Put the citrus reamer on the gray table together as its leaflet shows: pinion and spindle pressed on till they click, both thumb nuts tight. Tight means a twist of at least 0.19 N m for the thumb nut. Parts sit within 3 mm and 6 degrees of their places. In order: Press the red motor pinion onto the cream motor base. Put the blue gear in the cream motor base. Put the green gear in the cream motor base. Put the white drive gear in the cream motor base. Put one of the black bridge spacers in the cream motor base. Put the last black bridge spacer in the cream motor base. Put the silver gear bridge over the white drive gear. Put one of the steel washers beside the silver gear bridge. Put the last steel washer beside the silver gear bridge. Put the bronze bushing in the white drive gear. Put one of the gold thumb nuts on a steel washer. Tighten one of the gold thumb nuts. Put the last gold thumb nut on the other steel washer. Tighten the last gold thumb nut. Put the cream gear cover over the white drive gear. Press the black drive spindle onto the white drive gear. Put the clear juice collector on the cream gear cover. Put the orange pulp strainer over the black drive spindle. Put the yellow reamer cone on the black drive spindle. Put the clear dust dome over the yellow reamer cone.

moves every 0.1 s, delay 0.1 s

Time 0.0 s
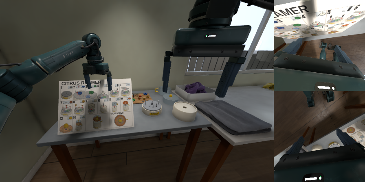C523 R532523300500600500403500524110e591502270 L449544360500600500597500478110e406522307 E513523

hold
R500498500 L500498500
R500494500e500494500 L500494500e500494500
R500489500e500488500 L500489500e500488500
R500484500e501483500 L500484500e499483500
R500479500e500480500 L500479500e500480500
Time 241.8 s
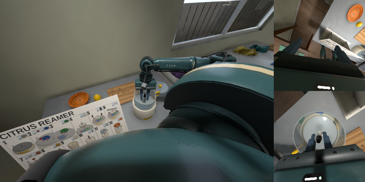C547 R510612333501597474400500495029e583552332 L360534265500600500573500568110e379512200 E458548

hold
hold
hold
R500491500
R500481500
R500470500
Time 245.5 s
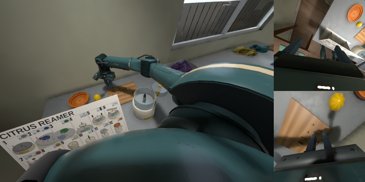C547 R446624374500600500403500525022e513558342 L360534265500600500573500568110e379511200 E458548

Re497482504
R500500499e498484503
Re497483502
Re496482501
Re495482500
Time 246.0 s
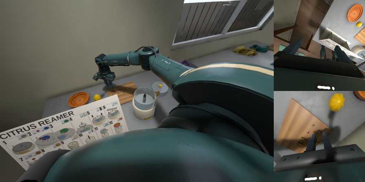C547 R446625374500600500403500525022e511547344 L360534265500600500573500568110e379511200 E458548

Re492483500
R500501499e492483499
Re493484498
Re492487498
hold
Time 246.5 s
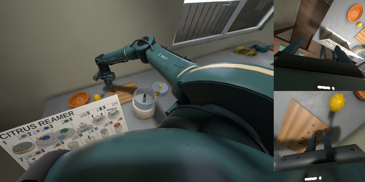C547 R446625374500600500403500525022e508540343 L360534265500600500574500568110e379511200 E458548

hold
hold
hold
B501503503
B503510509
B505518515
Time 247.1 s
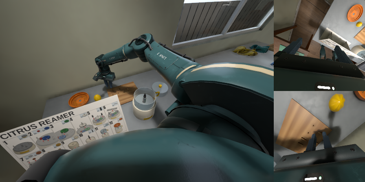C548 R446625374499600500403499525022e505538343 L359534265500600500573500568110e378512198 E458548

B506525521
B507529525
B507532527
B507531526
B507527523
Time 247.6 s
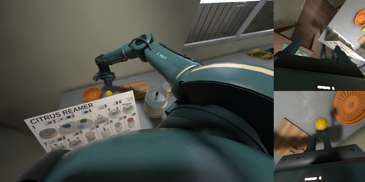C547 R446625374500600500403500525022e504538342 L360534265500600500573500568110e377512198 E458548

B506521519
B504514513
R501500501 B501506506
hold
hold
